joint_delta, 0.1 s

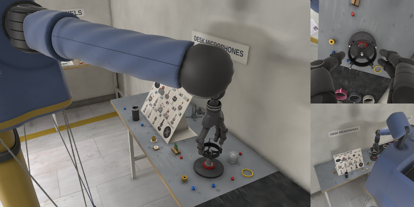R joints 81 68 -100 107 -73 -9 123, 638 -501 136, 0 0 -100, 100 8 0, 96, tips 0 -61 177, 15 58 178, -15 58 178. Torso joints 866. Base. Camera -54 -1106 797, 49 74 -45, 82 -57 -3

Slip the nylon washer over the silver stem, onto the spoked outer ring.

R518502514526466508511485t500509500i500491500m500490500 B500500500
